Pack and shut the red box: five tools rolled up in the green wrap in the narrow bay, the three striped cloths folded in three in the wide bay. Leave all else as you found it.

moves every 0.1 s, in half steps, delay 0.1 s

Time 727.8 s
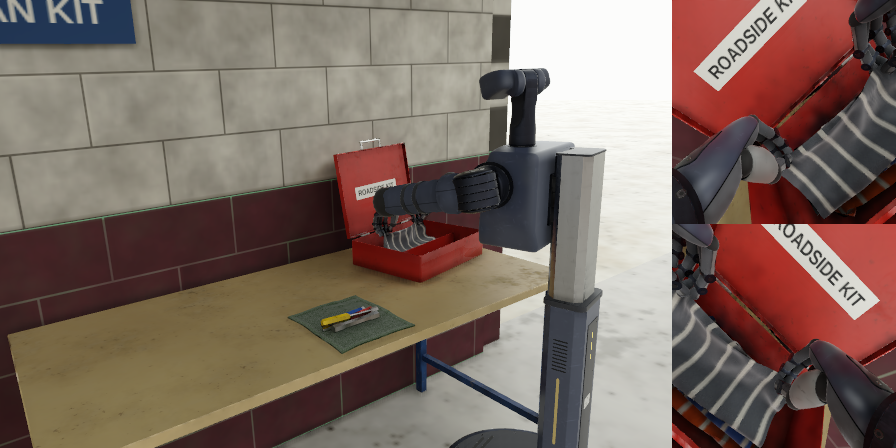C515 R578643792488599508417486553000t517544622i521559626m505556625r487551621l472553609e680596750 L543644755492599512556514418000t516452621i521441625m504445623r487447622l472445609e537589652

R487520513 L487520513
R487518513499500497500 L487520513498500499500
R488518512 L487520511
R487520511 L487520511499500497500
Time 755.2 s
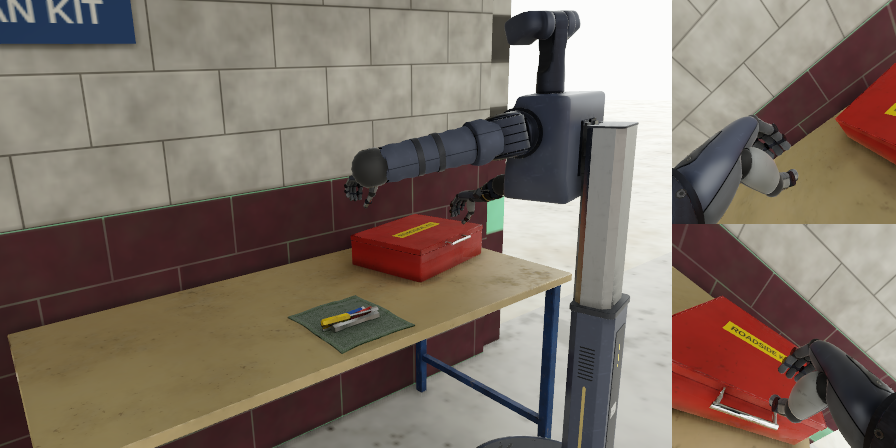C515 R607623734477593529442463573034t515522624i521571625m504571625r487572622l473574609e710576725 L518592678480592533548538421030t515476624i521430625m504430626r487431622l473428609e519548564

R458502570478514487500
R457502572479512488500
R458504570479512488500e434502521
R458504570480512486500e428500520
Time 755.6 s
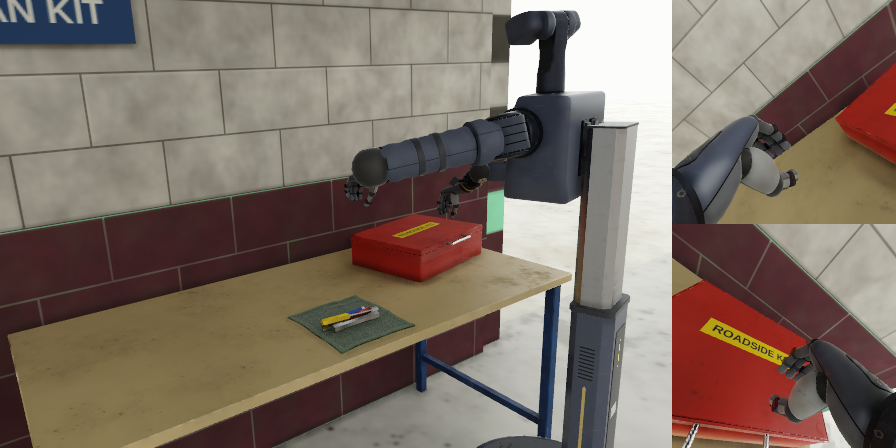C515 R598624749489598514447482583034t515522624i521571625m504571625r487572622l473574609e698578729 L518592678480592533548538421030t515476624i521430625m504430626r487431622l473428609e519548564

R456502569480512486500
R460502563481512489500
R468504553485510491500
R478502541488508493500
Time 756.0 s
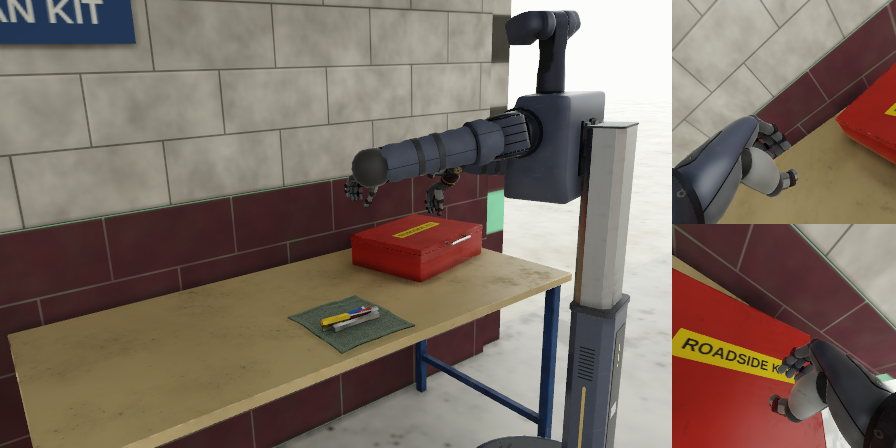C515 R589625763500600499454501589034t515522624i521571625m504571625r487572622l473574609e682578732 L518592678480592533548538421030t515476624i521430625m504430626r487431622l473428609e519548564

R484500528493506496500
R492500514
R498500503500500500500
hold
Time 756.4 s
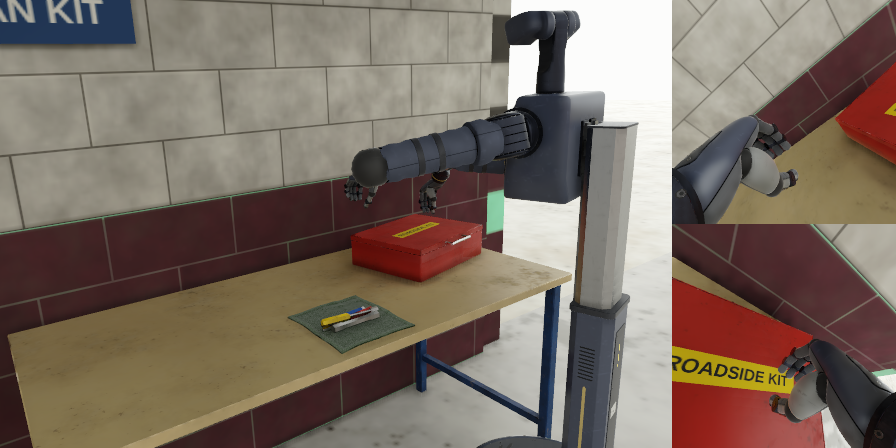C515 R586625770503600493458508590034t515522624i521571625m504571625r487572622l473574609e674578733 L518592678480592533548538421030t515476624i521430625m504430626r487431622l473428609e519548564

hold
B503500501
B512500503
B526500507
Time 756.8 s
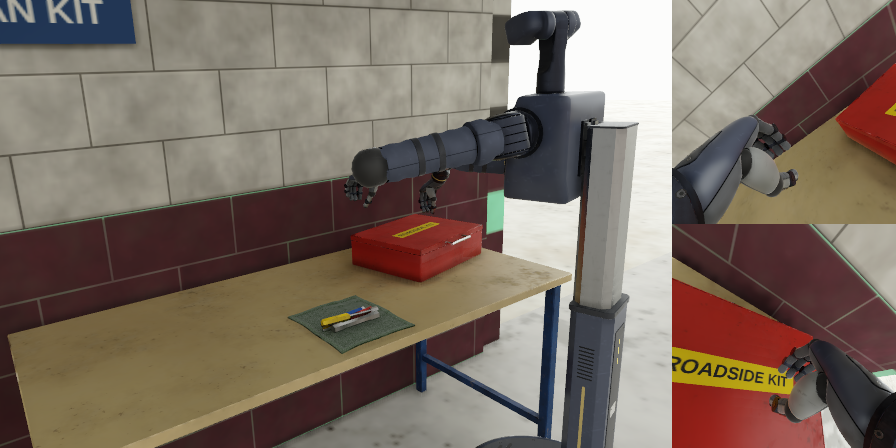C515 R585625770503600493458508590034t515522624i521571625m504571625r487572622l473574609e674578733 L517592678480592533548539421030t515476624i521430625m504430626r487431622l473428609e519548565

L494504506500500500500 B539500511
B549501514
B556501516
B559501515
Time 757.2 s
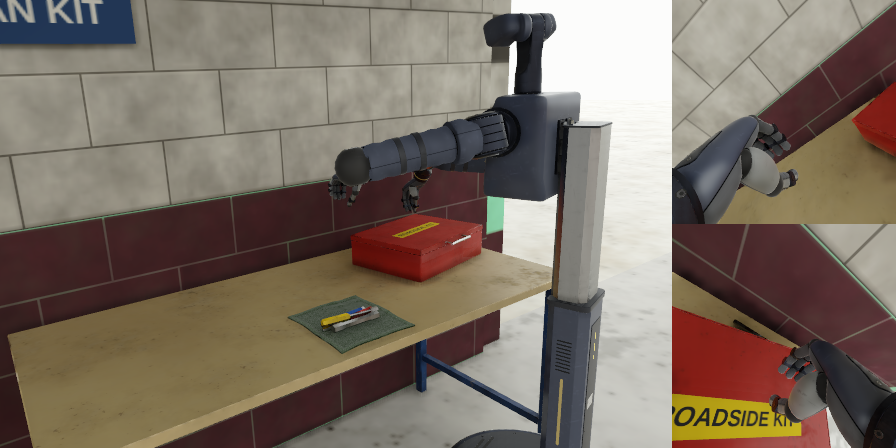C515 R566625779503600493455508589034t515522624i521571625m504571625r487572622l473574609e659578744 L501592686479592532551539423030t515476624i521430625m504430626r487431622l473428609e509548571

B559501514
B554501514
B547501512
B537500509
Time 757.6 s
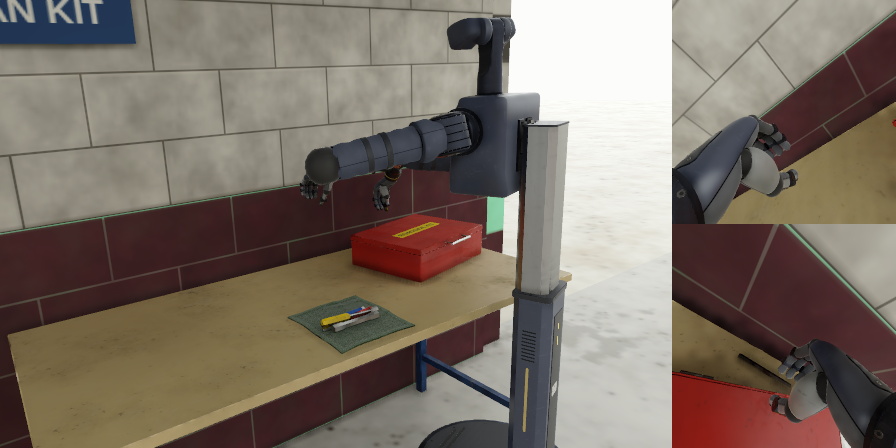C515 R539625792504600493451508587034t515522624i521571625m504571625r487572622l473574609e633578761 L478593695478592531554539426030t515476624i521430625m504430626r487431622l473428609e491548581

B524500506
B510500503
hold
hold
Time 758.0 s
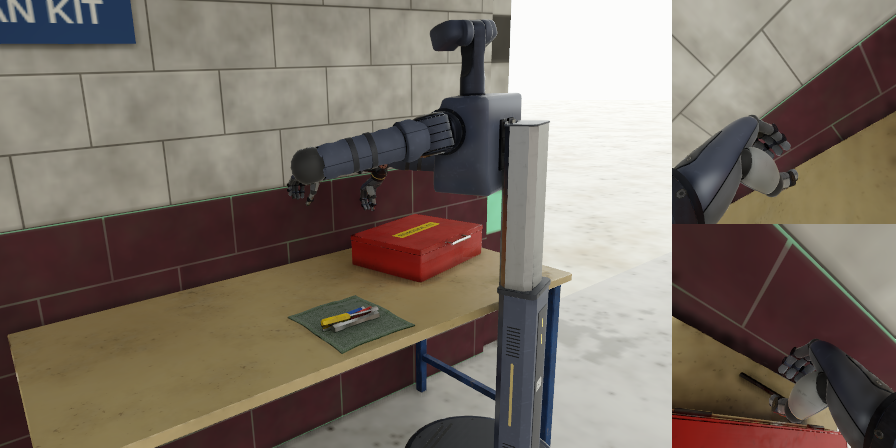C515 R529626796504600493450508586034t515522624i521571625m504571625r487572622l473574609e621578768 L470593698477592531556538426030t515476624i521430625m504430626r487431622l473428609e483548585

hold
hold
hold
R500514512
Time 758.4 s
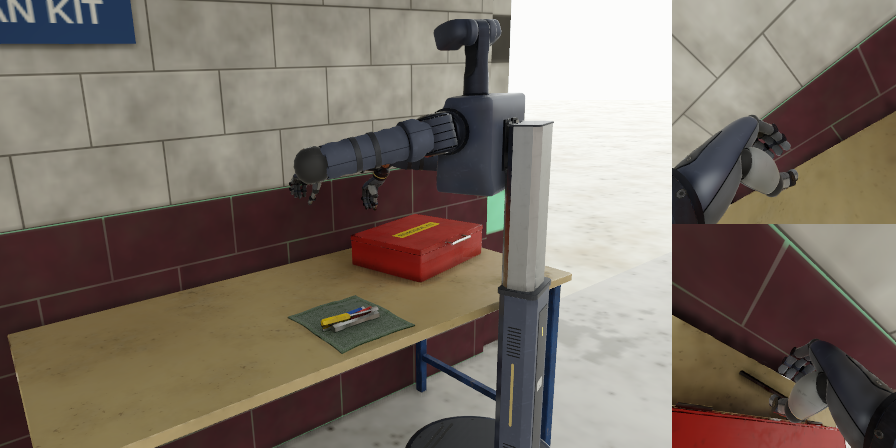C515 R530625795504600493450508586034t515522624i521571625m504571625r487572622l473574609e622578767 L471592698477592531556539426030t515476624i521430625m504430626r487431622l473428609e484548585

R507526520498500499500
R512538530497500498500
R511546537497500498500
R508552537497500498500
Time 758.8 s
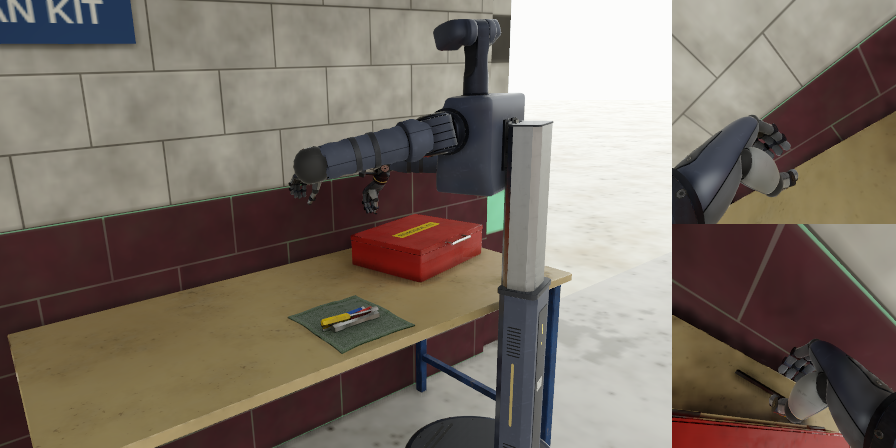C515 R532631801505599491450510586034t515522624i521571625m504571625r487572622l473574609e621578767 L471592698477592531555539426030t515476624i521430625m504430626r487431622l473428609e483548585

R507554535497498498500
R505558526
R505560515
R504562505
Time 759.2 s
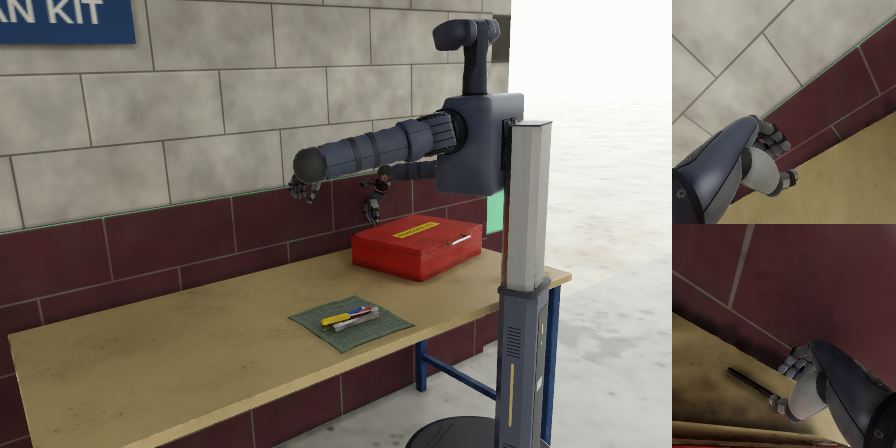C515 R533644807506599489449513585034t515522624i521571625m504571625r487572622l473574609e619581765 L471592698477592531556539426030t515476624i521430625m504430626r487431622l473428609e483548585

R502562501
R498558499
R500552500
R500538500
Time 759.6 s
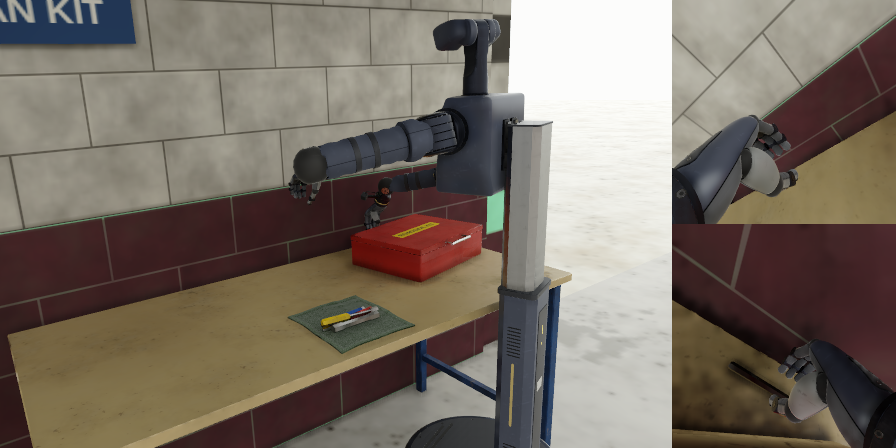C515 R533657807506599489449513585034t515522624i521571625m504571625r487572622l473574609e615585762 L471592698477592531555539426030t515476624i521430625m504430626r487431622l473428609e484548585

R501524498
R501512498
hold
hold
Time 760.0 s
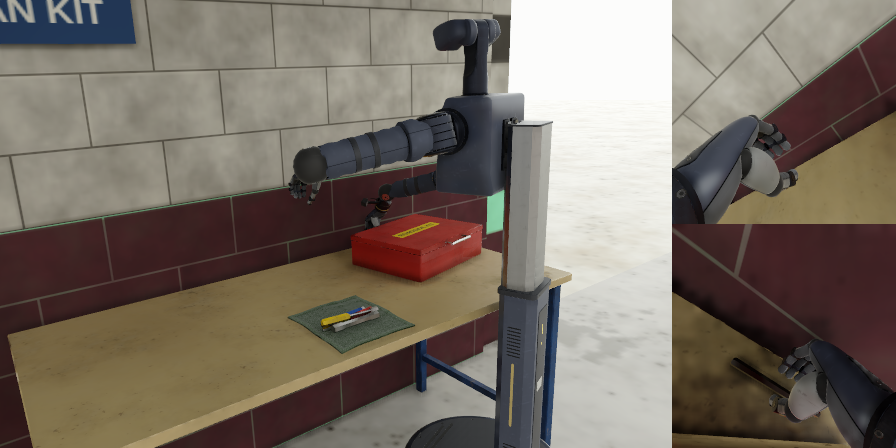C515 R533662807506599489449512585034t515522624i521571625m504571625r487572622l473574609e613587760 L471592698477592531555539426030t515476624i521430625m504430626r487431622l473428609e484548585

hold
R500502500
R500506500
R500510500
R500510500
R500510500
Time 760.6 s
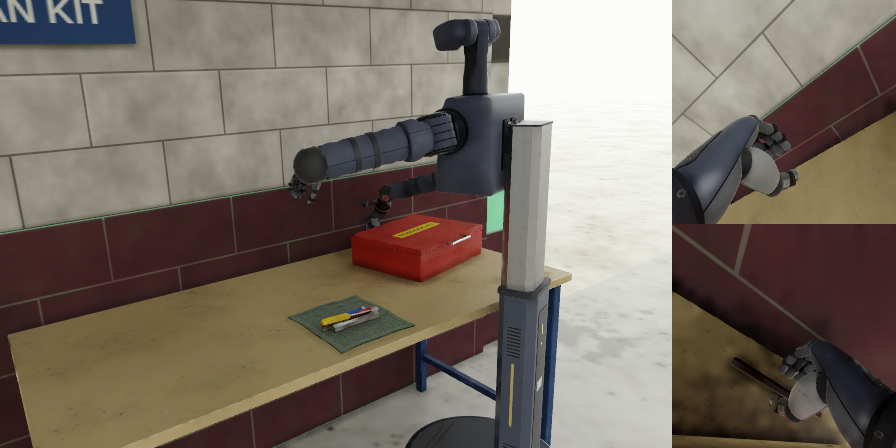C515 R533663807506599489449512585034t515522624i521571625m504571625r487572622l473574609e613587759 L471592698477592531555539426030t515476624i521430625m504430626r487431622l473428609e484548585

R498512499
R500512500
R500510500
R500510500
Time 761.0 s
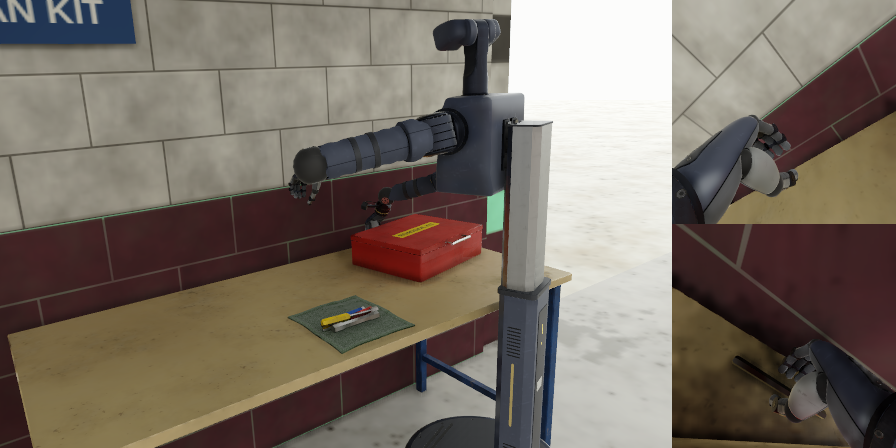C515 R533666807506599489449512585034t515522624i521571625m504571625r487572622l473574609e612588758 L471592698477592531555539426030t515476624i521430625m504430626r487431622l473428609e484548585

R500512500
R500512500
R500510500
R500508500
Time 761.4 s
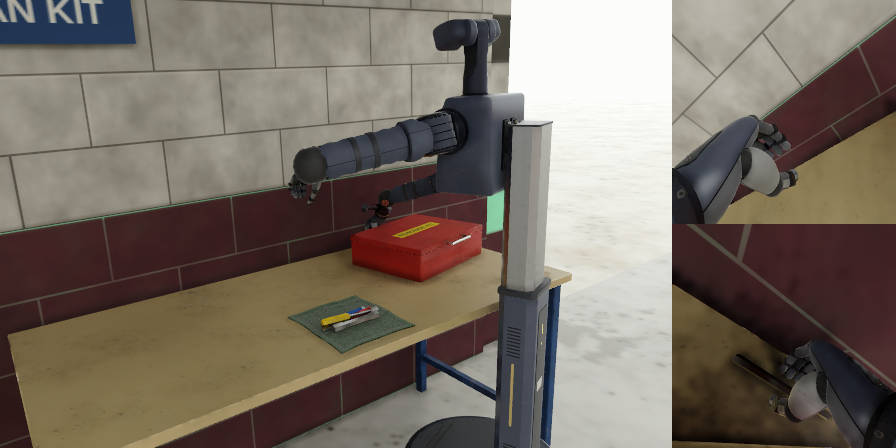C515 R533668807506599489449512585034t515522624i521571625m504571625r487572622l473574609e610588757 L471592698477592531555539426030t515476624i521430625m504430626r487431622l473428609e484548585

Ri500501500
hold
hold
Rt500504500i500497500m500495500r500494500l500494500
hold
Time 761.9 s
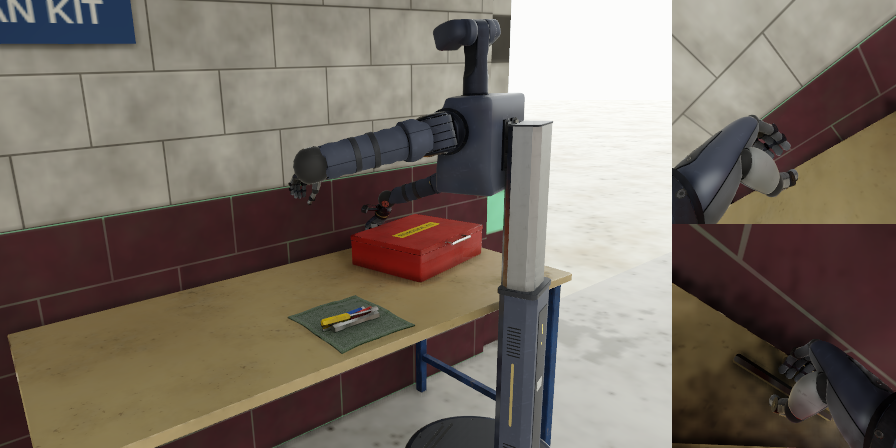C515 R533669808506599490449512585033t515522624i521570625m504571625r487572622l473574609e610589757 L471592698477592531555539426030t515476624i521430625m504430626r487431622l473428609e483548585

Rt500504500m500495500r500494500l500495500
Rt500503500i500497500m500497500
Rt500503500l500499500
Ri500497500
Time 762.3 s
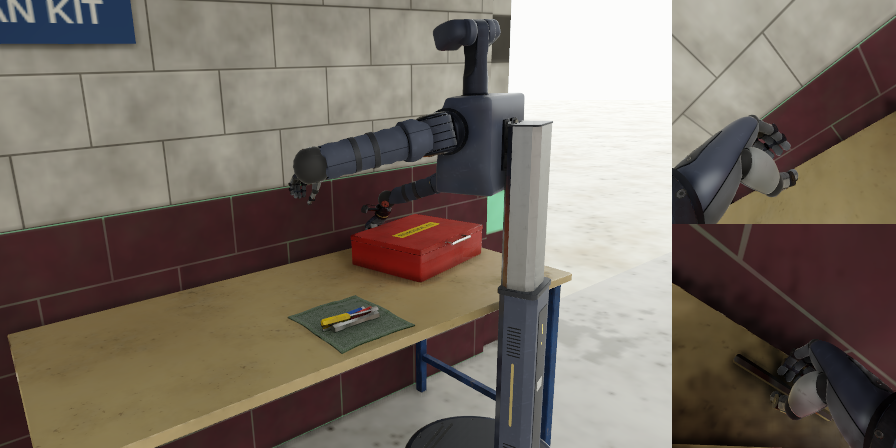C515 R533669808506599490449512585024t515527624i521567625m504565625r487565622l473568609e610589757 L471592698477592531555539426030t515476624i521430625m504430626r487431622l473428609e484548585

Ri500501500
Rt500508498i500497499m500497499
Rt501515496i500494499m501495499
Rt501514496i500493499
Rt501510497i500495499m500497499r500496500l500495500
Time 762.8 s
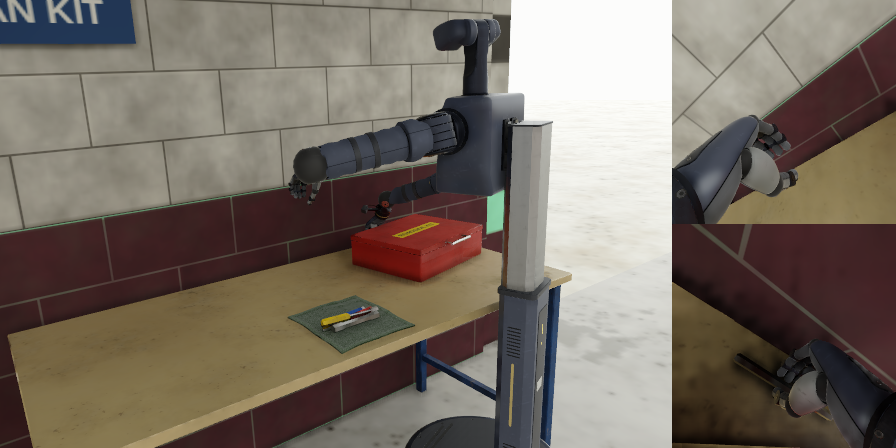C515 R533669807506599490449512585012t516535622i521563624m504562624r487565622l473567609e610589757 L471592698477592531555539426030t515476624i521430625m504430626r487431622l473428609e483548585

R500502500t502518492i500490496m500493497
Rt502520491i500489496m500492496
Rt502521491i499488496m500490497r501495498l500497500
Rt502520492r501494498
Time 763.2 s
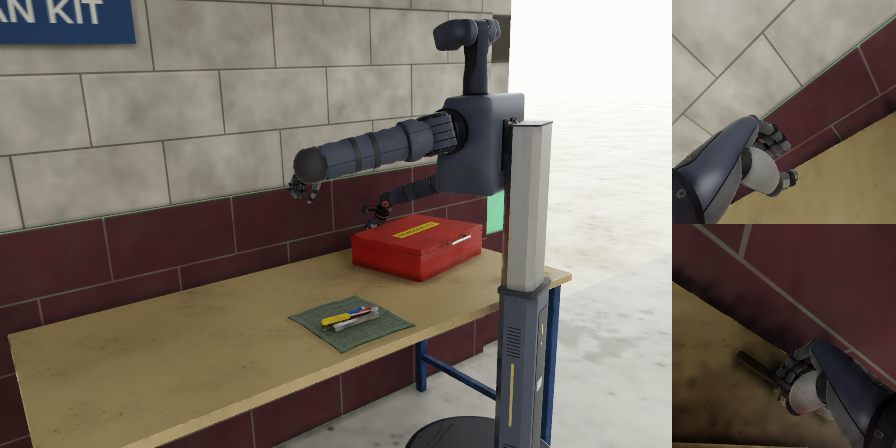C515 R533669807506599490449512585008t516538622i521562624m504562624r487562622l473563609e610589757 L471592698477592531555539426030t515476624i521430625m504430626r487431622l473428609e484548585

Ri499487496r501495498l500498500
Rt502522491i500486496m501490496r500497499l500498500
Rm501489496
R502504501
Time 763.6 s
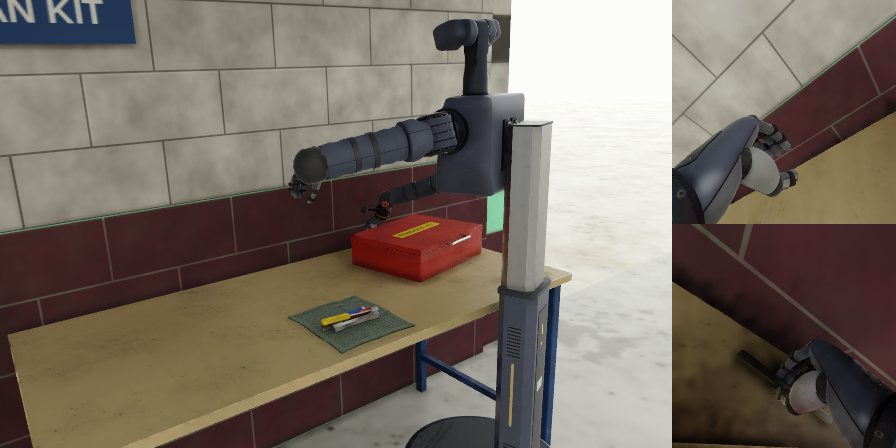C515 R533669807506599490449512585008t516538622i520561624m504561625r488559621l472560609e610589757 L471592698477592531555539426030t515476624i521430625m504430626r487431622l473428609e484548585

hold
hold
R502498501
R503492499t501523489i499486494r500499500
R500486500t501524489i499484494m501488495l500499500e508492510
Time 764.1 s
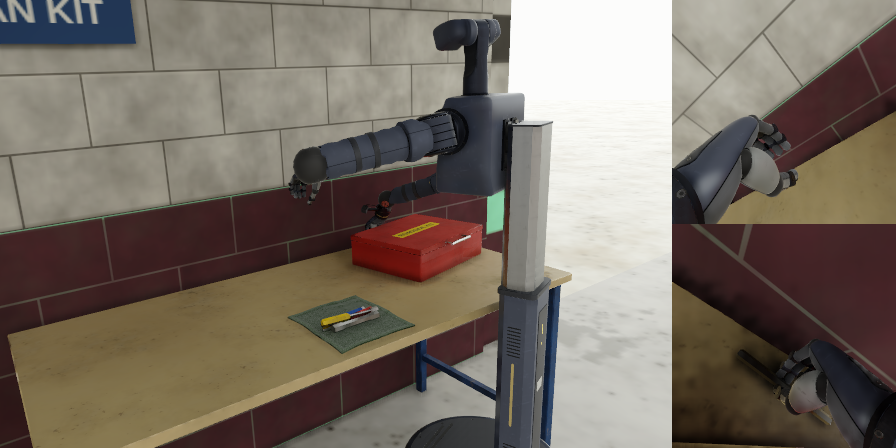C515 R533669807506599490449512585008t516538622i521561625m504560626r487558621l472559609e610589757 L471592698477592531555539426030t515476624i521430625m504430626r487431622l473428609e484548585

R498480499
R500478500r501498499l500498500
R500478500
R500472500t503514493i500490496m500496499l500501500
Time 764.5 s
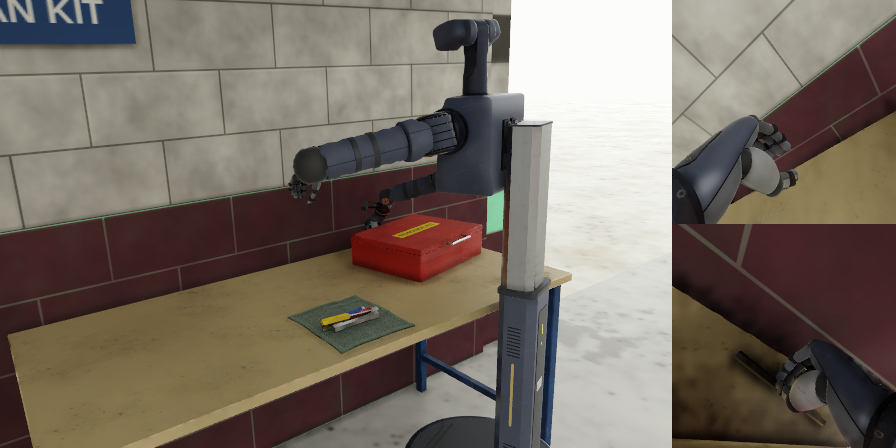C515 R533665807506599490449512585000t515548619i520556623m505553623r488557621l472558609e612587759 L471592698477592531555539426030t515476624i521430625m504430626r487431622l473428609e483548585

R500462500t503513494m500497499
R500462500t500490505i501501502m499504502r499500502
R500478500m499504502
Rt499491504
